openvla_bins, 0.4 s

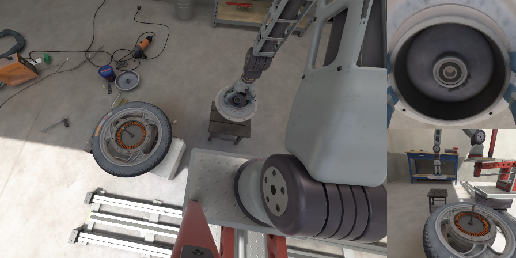R 234 -161 755, 0 37 93, -100 1 0, 113, tips 19 -66 147, 18 63 147, -18 63 147, -18 -66 147. Base. Camera 1115, 0 -36 -93

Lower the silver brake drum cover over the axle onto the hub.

128 128 128 128 128 128 199 128 127 128 129 127 127 129 127 128 129 128 128 128 120 156
